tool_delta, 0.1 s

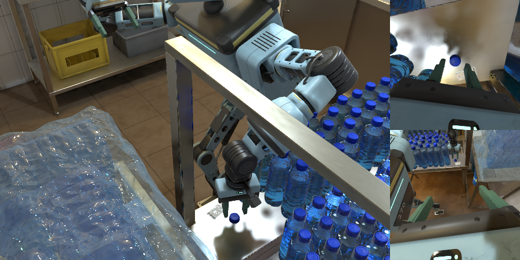R -249 582 1184, 49 59 -64, -75 -9 -66, 110. L 101 909 708, 0 100 0, -98 0 -20, 45. Camera 949, -1 65 76, 100 1 0

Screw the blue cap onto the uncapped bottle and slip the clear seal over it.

R500500500 L500500501500500500500
